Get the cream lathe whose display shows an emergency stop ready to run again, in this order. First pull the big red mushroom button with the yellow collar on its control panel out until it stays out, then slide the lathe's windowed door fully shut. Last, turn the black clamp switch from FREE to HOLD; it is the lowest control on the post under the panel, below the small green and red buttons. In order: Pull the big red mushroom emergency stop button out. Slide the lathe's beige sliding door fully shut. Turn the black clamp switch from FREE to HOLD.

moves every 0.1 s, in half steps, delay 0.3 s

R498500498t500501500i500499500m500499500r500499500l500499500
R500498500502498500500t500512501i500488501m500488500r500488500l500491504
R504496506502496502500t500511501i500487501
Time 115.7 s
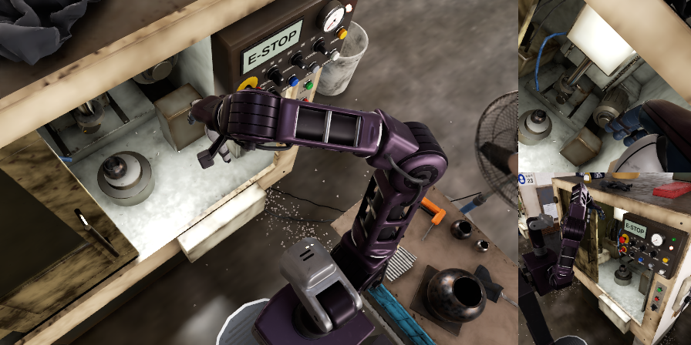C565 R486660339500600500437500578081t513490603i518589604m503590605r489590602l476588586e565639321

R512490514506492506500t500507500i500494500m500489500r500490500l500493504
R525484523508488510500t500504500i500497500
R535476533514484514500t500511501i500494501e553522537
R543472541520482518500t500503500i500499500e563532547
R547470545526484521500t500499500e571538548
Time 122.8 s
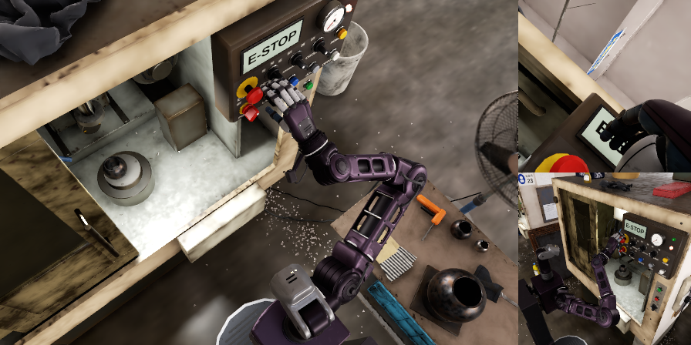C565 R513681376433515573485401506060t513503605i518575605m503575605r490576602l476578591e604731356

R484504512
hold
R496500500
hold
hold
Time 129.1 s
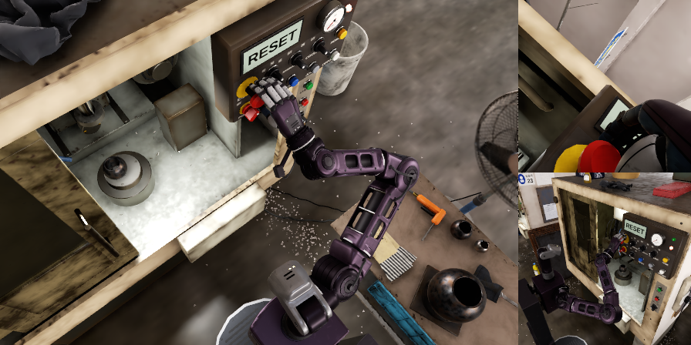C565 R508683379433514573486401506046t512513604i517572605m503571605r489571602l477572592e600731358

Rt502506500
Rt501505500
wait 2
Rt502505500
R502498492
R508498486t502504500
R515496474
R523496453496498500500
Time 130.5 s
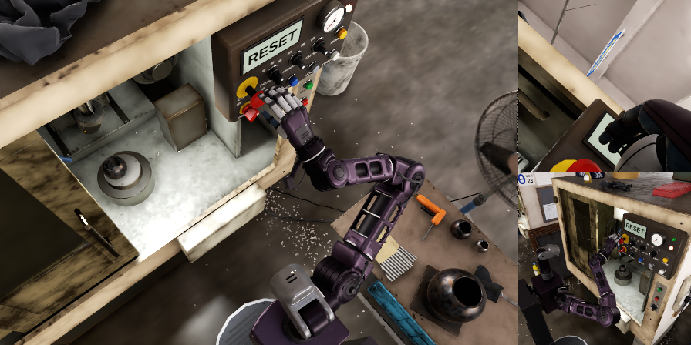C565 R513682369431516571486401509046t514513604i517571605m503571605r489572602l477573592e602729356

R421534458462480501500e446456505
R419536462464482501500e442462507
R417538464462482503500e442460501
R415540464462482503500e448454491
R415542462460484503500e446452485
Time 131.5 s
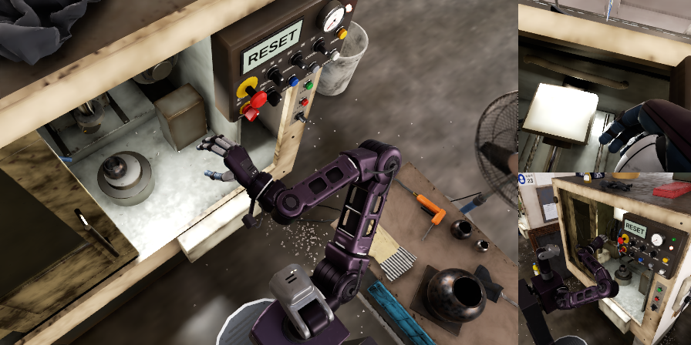C565 R477701346415545526480425563051t513508605i517571605m503571605r489572602l477573592e574707355

R415562462458496505500e412480482
R417564464458498505500e411482476
R415568464458500505500e407494478
R415570464458500505500e398522494
R413572464458502505500e392544504
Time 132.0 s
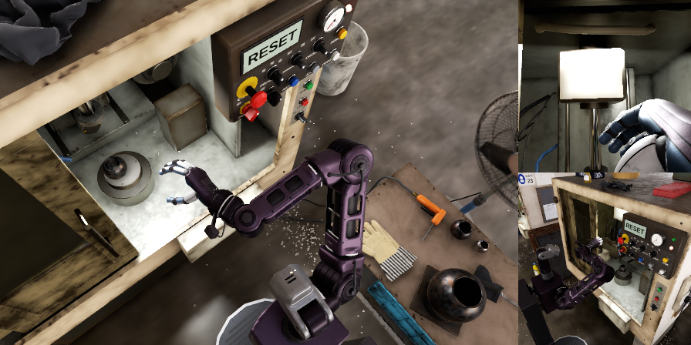C565 R456716337412547505478450584051t513508605i517571605m503571605r489572602l477573592e554701350

R411572466460502505500e394552500
R407572464462502505500e398554492
R407568464466502505500e404556486
R409562466472502505500e412556480
R417552472480500504500e425550476
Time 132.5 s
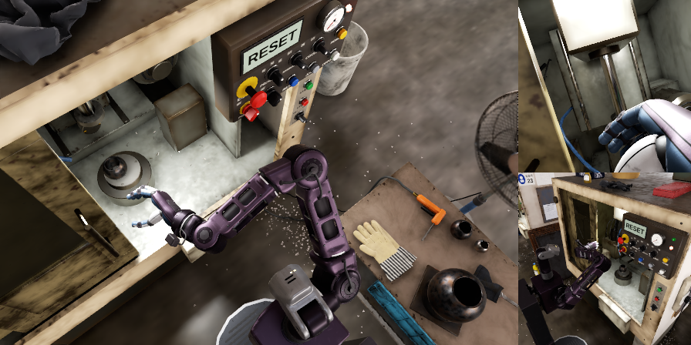C565 R437732329410543492481478596051t513508605i517571605m503571605r489572602l477573592e533707349

R431540477488500502500e439544477
R448526485e456540485
R466514491e470534493
R478506494e482526498
R492502496500500502500
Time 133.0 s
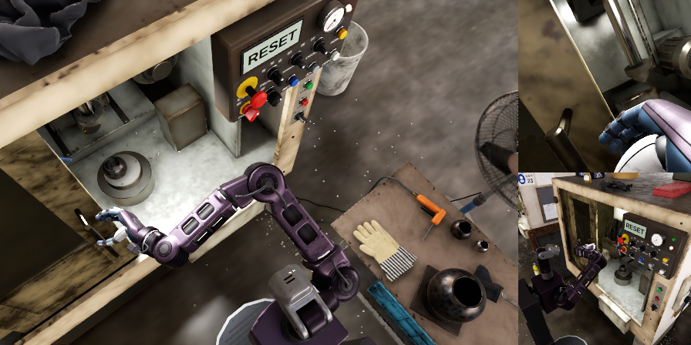C565 R414747321409538483482500598051t513508605i517571605m503571605r489572602l477573592e510722343

hold
hold
hold
hold
hold
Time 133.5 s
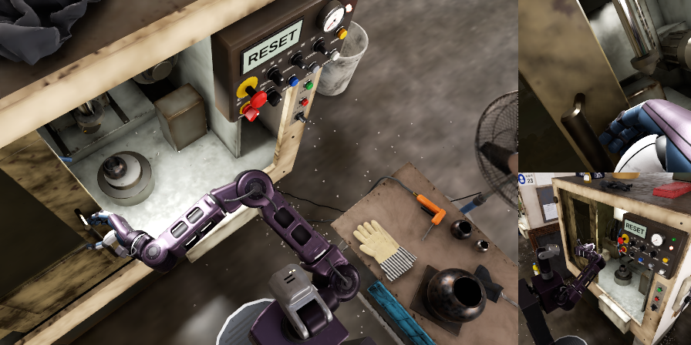C565 R410748320409537483482500598051t513508605i517571605m503571605r489572602l477573592e508725343

hold
R502498500
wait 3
Rt500505500i500495500m500495500r500495500l500496500
R500500496
Rt500505500i500495500m500495500r500495500l500496500
Rt500504500i500495500m500495500r500495500l500497500
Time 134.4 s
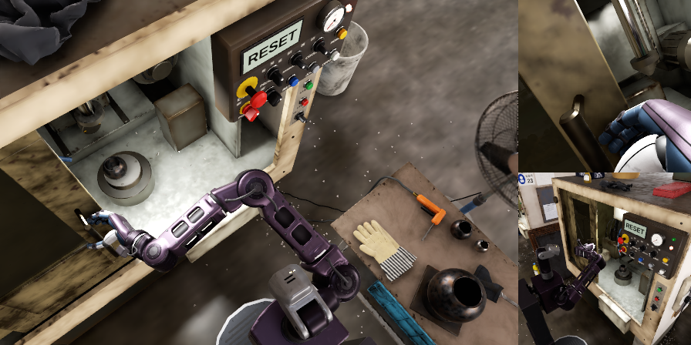C565 R411748321409537483482500598051t513508605i517571605m503571605r489572602l477573592e508725343

Rt500504500i500495500m500495500r500495500l500496500
Rt500504500i500495500m500495500r500495500
Rt500504500i500495500m500495500r500496500l500497500
Rt500504500i500495500m500495500r500496500l500496500
R500500498t500504500i500495500m500495500r500496500
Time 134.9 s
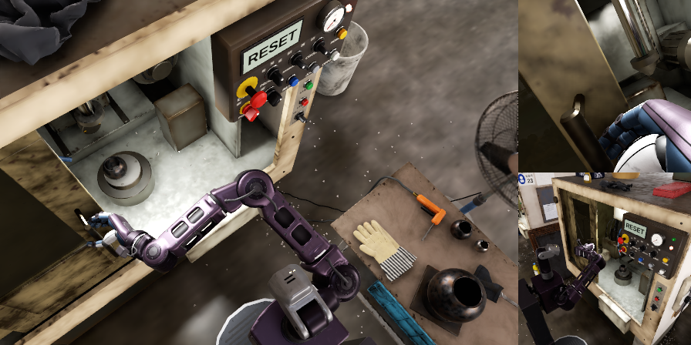C565 R411748320409537483482500598034t513516605i517562605m503562605r490563602l477565592e508725343

Rt500504500i500494500m500495500r500496500l500496500
Rt500505500i500494500m500495500r500496500l500496500
Rt499505500i500494500m500494500r500496500l500495500
Rt499505500i500494500m500494500r500496500l500495500
Rt500505500i500494500m500494500r500496500l500494500
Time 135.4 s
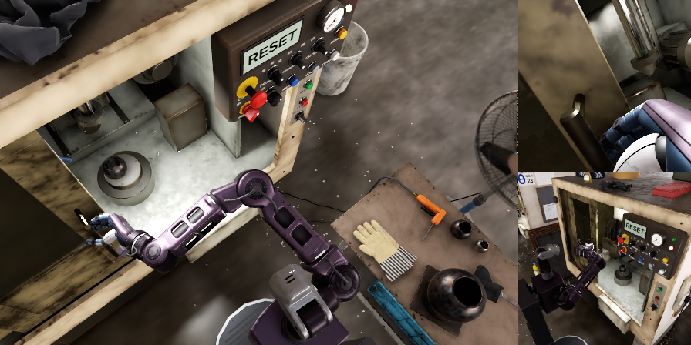C565 R410748320409537483482500598022t513521605i517555606m503555605r490557602l477560592e508725343

Rt500505500i500494500m500494500r500496500l500494500
Rt500500499i500494500m500494500r500496500l500494500
Rt500504499i500497499m500499499r500492500l500491500
Rt501514496i500493497m500498498r500490500l500491500
Rt503527488i499488493m500495496
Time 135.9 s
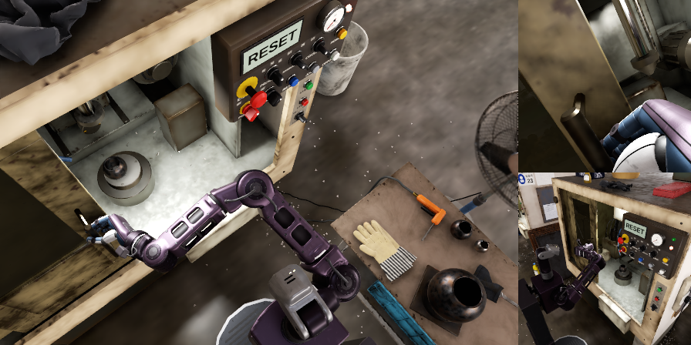C565 R410748320409537483482500598007t513527605i517546606m503546606r490551602l477552592e508725343

Rt505536479i499484490m501492495r501494497
R502500502t505534480i499486492r502490495l501498499
Rt505531482i500486492l502497498
R504500504m500495498r502491496l503495498
R504502504498500500500i499485492l503496498
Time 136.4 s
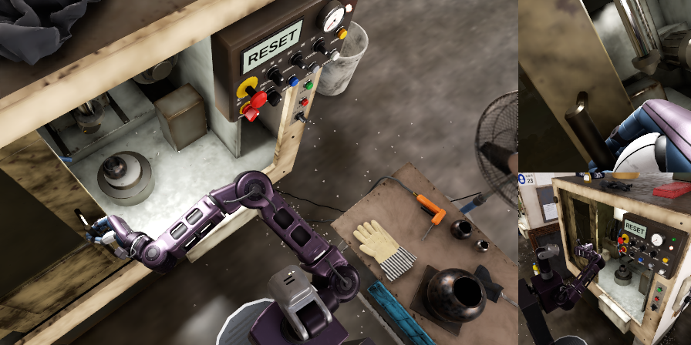C565 R410748319409537483482499598000t512533602i516539603m504541603r489546603l476543593e508725343

hold
R502502504
hold
R502502504i499485491
R504502506
R508502510
R516502516498502500500t506530483
R531502527498506500500i499486492l503497499
R547502539496508500500e534476521
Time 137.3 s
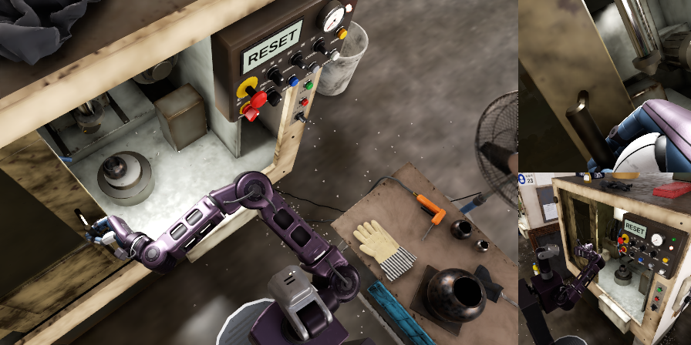C565 R410749319409537483481499598000t513533603i517539603m505540603r490545603l476543592e508725343

R565502555496510500500e549464525
R579502566498510500500r500491495e563454525
R592502576498514498500l501497499e573460532
R600500580498516498500m499497498e579472540
R604502584496516498500e585466534
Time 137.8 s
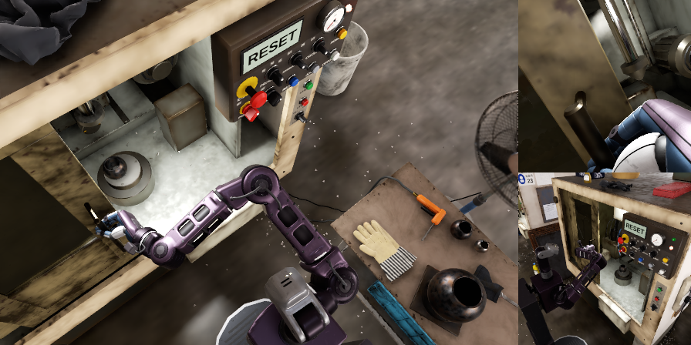C565 R419749326408537488487499599000t513533603i517539603m505540603r490546603l477543592e516719347

R604502584496516500500t505531483i499485492m500496498r502490495e592452518
R606502586496516498500t505531482e594456514
R606502584498518498500l502496498e597480524
R608502586498518498500i499484491e601496532
R608502586498518500500e605508532
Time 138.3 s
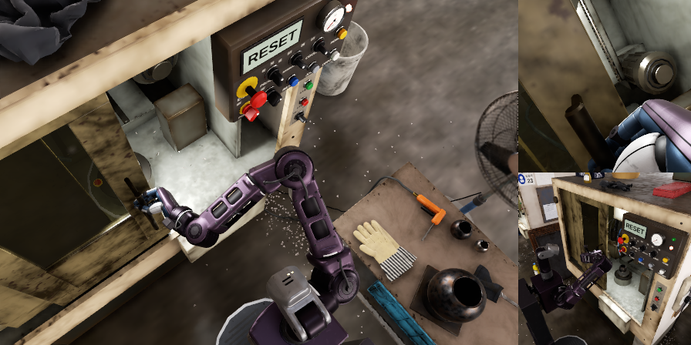C565 R438749343407537498497499600000t513533603i517539603m504540603r489546603l476544592e531712352

R610502586496518500500l502497499e609512528
R608502586496518500500
R608502586496516498500
R608502584498516500500
R608502584498518500500t506531483
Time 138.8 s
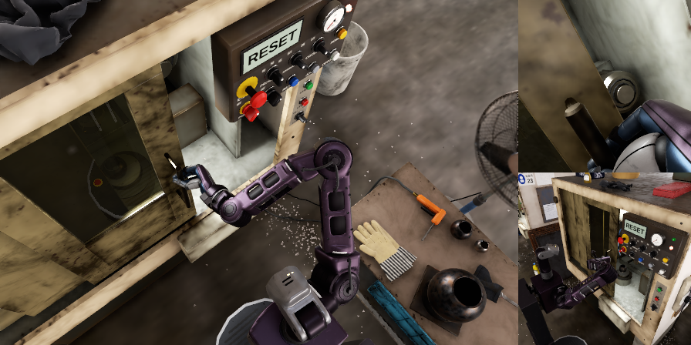C565 R461749361408537510510499599000t512533603i517539603m504539603r489546603l476544592e554710358

R608502584498518500500
R606502582496518500500m500497498e612564502
R606502582496518500500e608578498
R608502582498516500500t506532482e602584490
R608500582498516500500i499485492
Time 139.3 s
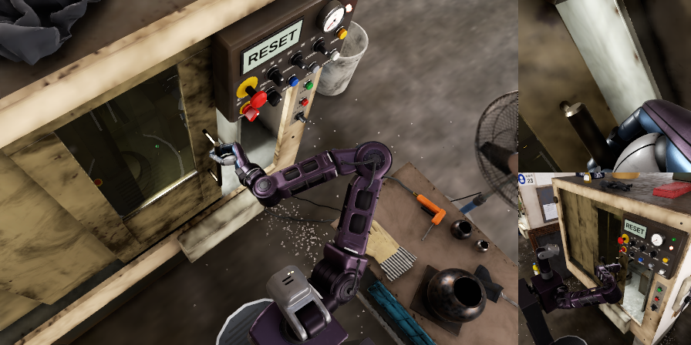C565 R486749382410538522524499597000t512532603i517539603m504539603r489545603l476544592e585722362

R608500582498518502500
R608500580498518502500
R604500576498516502500l503496498
R596500570498516500500i499484491
R585500560498514500500
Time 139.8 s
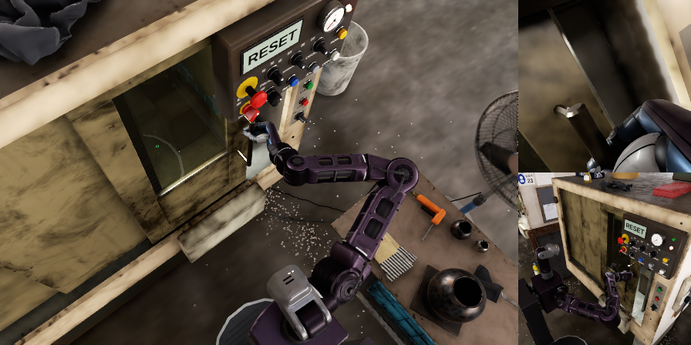C565 R507749399413538532534499594000t512532603i517539604m504539603r489544603l476544592e602736359

R571500550498512500500m500495497
R559500539498510502500t507531483l502496498
R547500529
R536500519498506502500
R530500515i498483491
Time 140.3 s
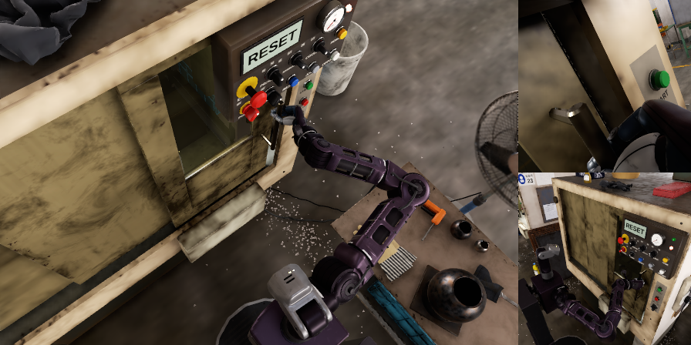C565 R525749414417538540543499590000t512533603i517539604m503538602r490544603l477545592e613748353

R528500513498504500500
R528500513498504500500l502496499
R524500509498504500500i498482490
R522500508r501493496l501497499
R522500508
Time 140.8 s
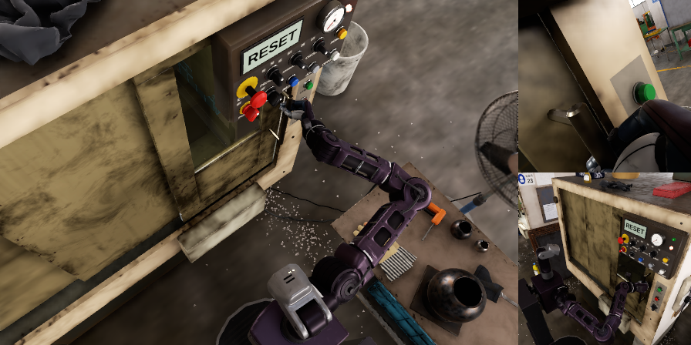C565 R531749419418538543546500589000t513533603i518539604m503538602r490543602l477545592e615751352

hold
Rt506534480r501495498l501498500
hold
Rt505530484i499485492
R520502508t502513495i499494497m501499499r500498499l501499499
R518502506t500499500i500501500m500501500r500501500l500501499
R516502504t500498500i501503500m499503500r500503500l500501499
R510502500t500498500i501506501m499505500r500503499l499505500
R504500496t499491499i500516501m497519501r499515500l500516501
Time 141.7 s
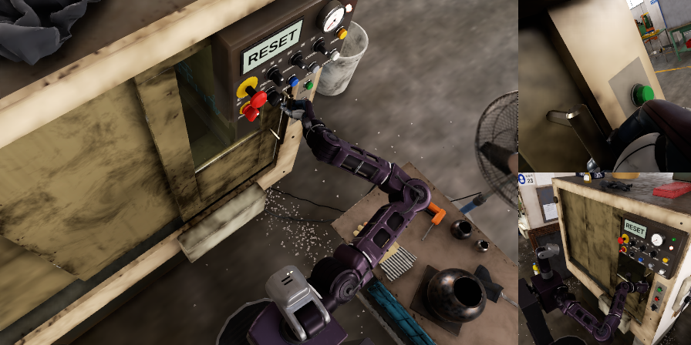C565 R532749420419538544547499588000t512530603i516539604m503538602r489543603l476544592e616751351

R500498492500500500500t498488499i500517501m499521502r499517500
R504496490t499487499i500517501m500514502r499514500l501513500
R508492486t500494500m502508501r500506499l501508500
R526490481498502502500t500503501r501502500
R544490477494504506500
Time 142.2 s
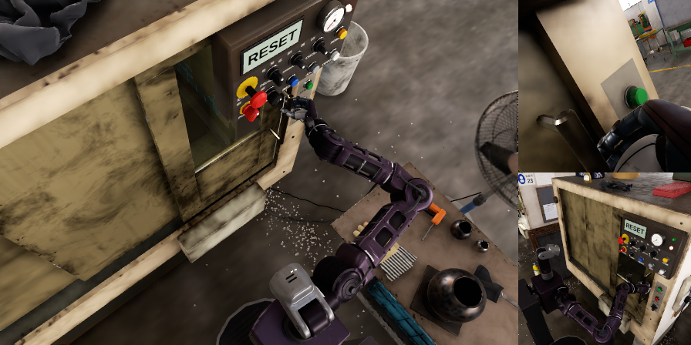C565 R533749420419538544548500588024t513517604i517552605m501554604r488557603l476557592e616751351

R556504479486508512500
R556520487478512518500t500502500
R544536495472514523500
R534544503470516523500
R524548509470516523500
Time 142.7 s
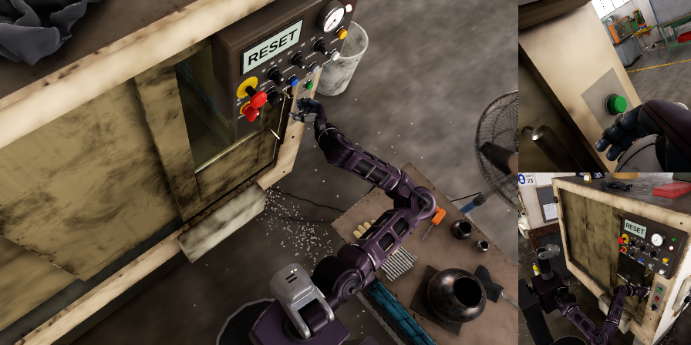C565 R541748416418536545550506586035t512515605i517562606m503562605r489563602l477565592e620757347

R520550510471516525500e506520490
R518546510471516525500e500518496
R518542510471516525500
R514538508471514525500
R512536506471514525500
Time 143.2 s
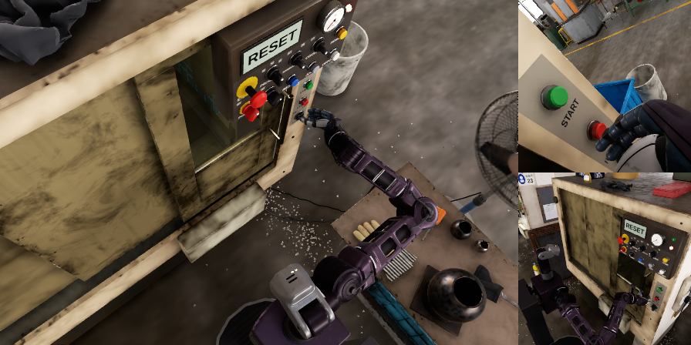C565 R550758417418531547556537574034t513516605i517562606m503562605r489563602l477565592e623763343

R512532506469514525500
R510528506469516525500
R508526504471516525500
R508524504471514525500
R508522504471514527500
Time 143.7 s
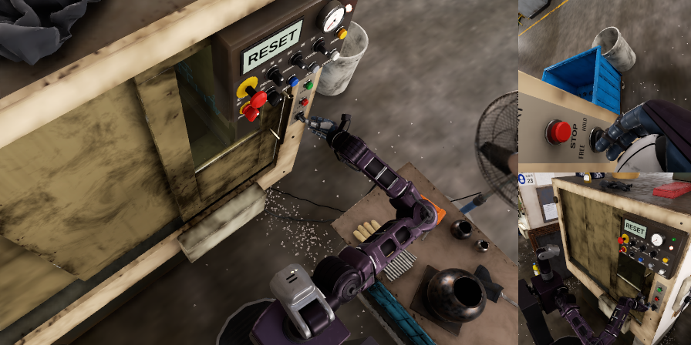C565 R555768419418525551552568551034t513516605i517562606m503562605r489563602l477565592e623765342

R508520504471514527500
R506520502471514525500
R504518502471514525500
R504516502471514525500
R504516502471514527500
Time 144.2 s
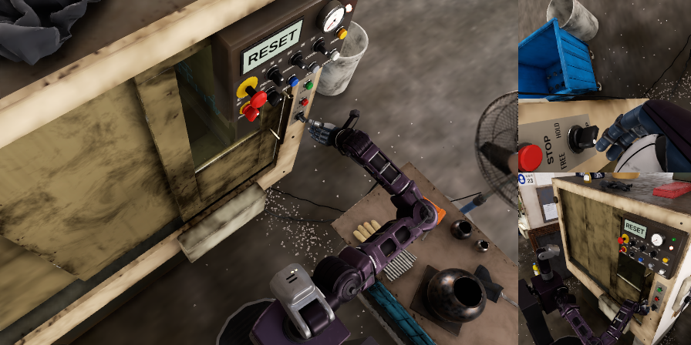C565 R557774421419520555540588525034t513516605i517562606m503562605r489563602l477565592e623765342

R504516502471514527500
R504514502471514527500
R504512502471514525500
R504512500471514525500
R502512500473514527500
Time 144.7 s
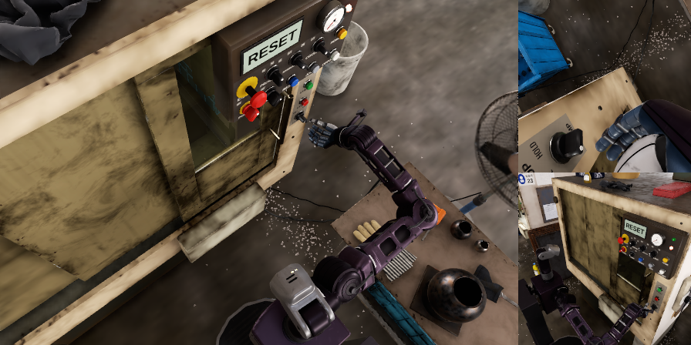C565 R559778422422517560520598498034t513516605i517562606m503562605r489563602l477565592e623764342

R502512500473512527500
R504512502471512527500
R504512502471514525500
R502512502471514525500
R502512500471514527500
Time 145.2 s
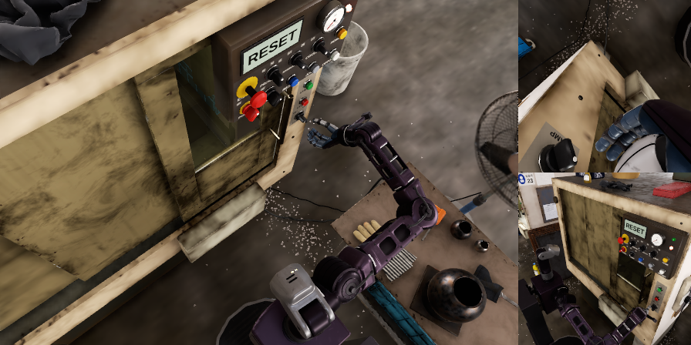C565 R560781423425516565498597475034t513516605i517562606m503562605r489563602l477565592e623764342

R500512504471514527500
R496514508471514527500
R486516518473512525500
R477518529476510521500
R469514537484508514500
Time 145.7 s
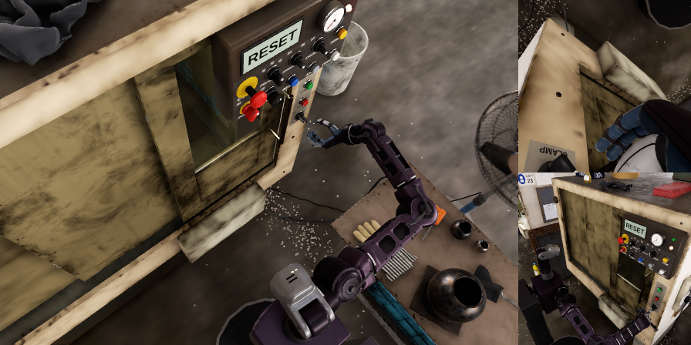C565 R561784424430517569473584453034t513516605i517562606m503562605r489563602l477565592e623763343

R465512537490506508500
R471508529
R476506519
R486504508
R494500502
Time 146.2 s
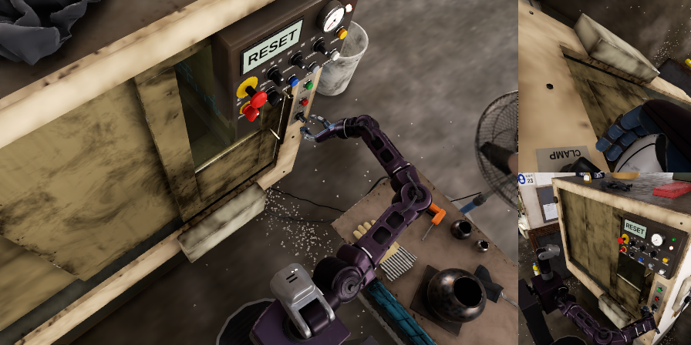C565 R556788431433518572457569442034t513516605i517562606m503562605r489563602l477565592e616755351

hold
hold
hold
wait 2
R498498496
hold
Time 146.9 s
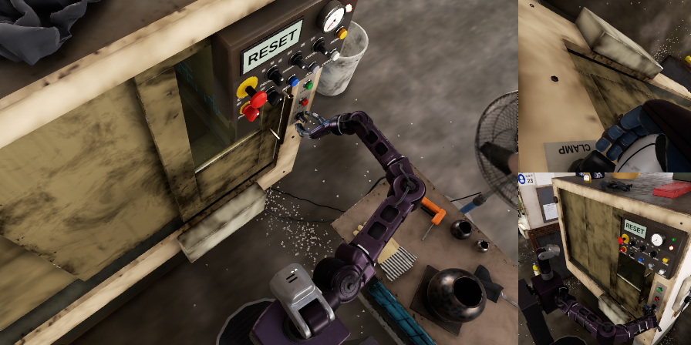C565 R553789434433518572457569442034t513516605i517562606m503562605r489563602l477565592e613753354

hold
Rt500504500i500495500m501497501r500496500l500498500
Rt500505500i500494500m501496501r500494500l500497500
Rt500505500i500494500m500495500r500494500
Rt500505500i500494500m500494500r500494500l500496500
Rt500505500i500494500m500494500r500494500l500496500
Rt500505500i500494500m500495500r500494500l500496500
Rt500504500i500493500m500494500r500494500l500494500
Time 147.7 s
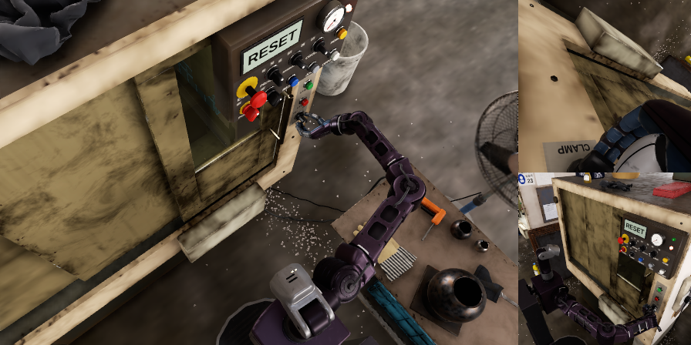C565 R553789434433518572457569442022t513521605i517555606m503557605r489556603l477561592e613753354

Rt500505500i500493500m500494500r500494500l500494500
Rt500505500i500498499m500494500r500494499l500494500
R498498498m500499499r500494499l501493499
Rt501512495i500489496m500496497r500495500l501490500
Rt503526488i499481493m501492495
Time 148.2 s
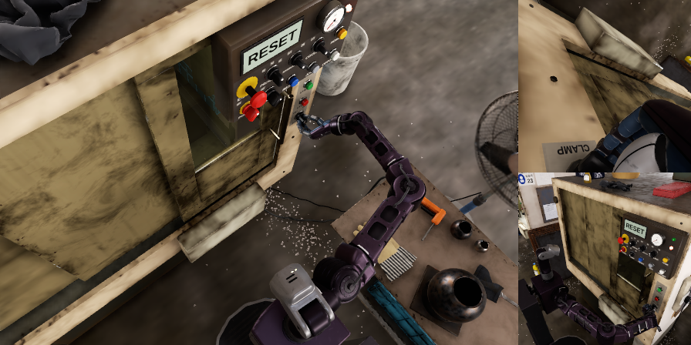C565 R553789434433519572457569442010t513527605i517549607m503550606r489547603l476554592e613753354

Rt505536479i498475489m501487494l500495500
Ri497475488
Rr500499500
Ri497475487
hold
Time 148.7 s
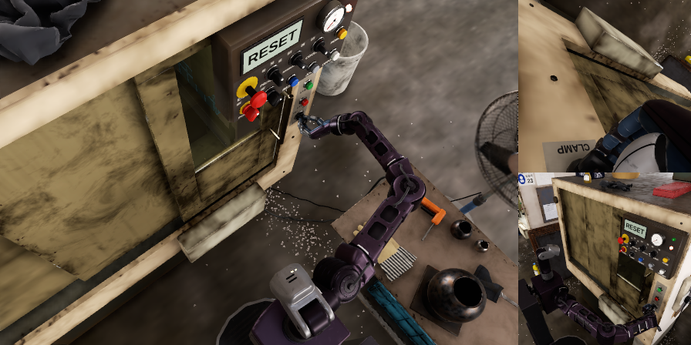C565 R553789434433518572457569442006t513530604i519548606m504549606r489541602l477543592e613753354

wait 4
R498498498496502506500
R498498498488504512500
R498498498478506522500
R498498498469508533500
R498498498461510543500
R498498498457512549500t508534480i497476488m500485493
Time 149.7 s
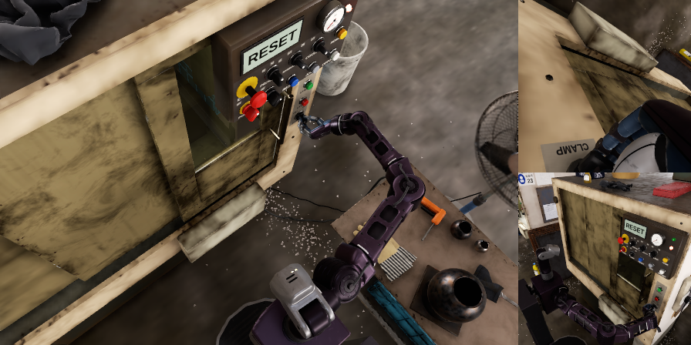C565 R553789434433519572450560438006t512530604i519548606m504550606r489541602l477543592e612753354

R498498498453514551500
R498496498453514551500
R498496498453514551500
R498498498453514553500
R500498500451514553500
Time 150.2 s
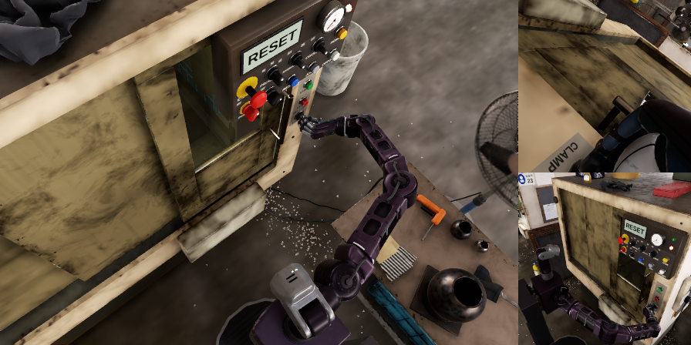C565 R553789434433519572430517430006t512530604i518548606m502549606r489541602l477543592e609754357

R500498500451514551500i498475487m503489494e496530500
R500498500453514549500
R500500500455514549500
R500500500459512543500
R500500500467510535500
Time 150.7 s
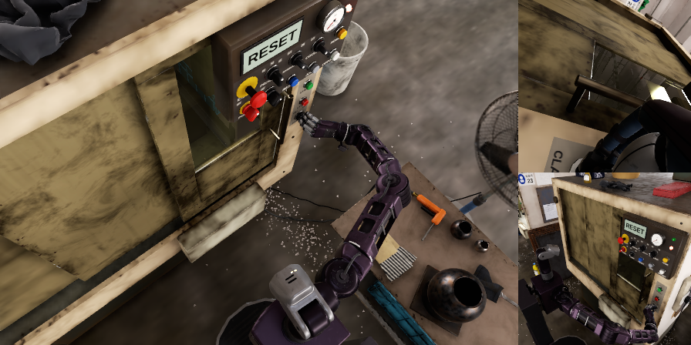C565 R552789434432518571429458443006t513529604i518547606m503548605r489541602l477543592e607759358

R502500500478506520500
R502502500490504508500
hold
hold
R500500500500500500500
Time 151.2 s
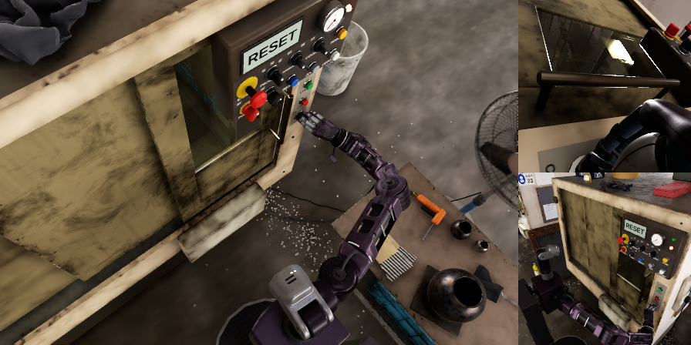C565 R552789434432518571443426464006t513529604i518547606m505548604r489541602l477543592e608762358

hold
hold
hold
Ri498477488m499489496
Rt503518493i499488495m499495498
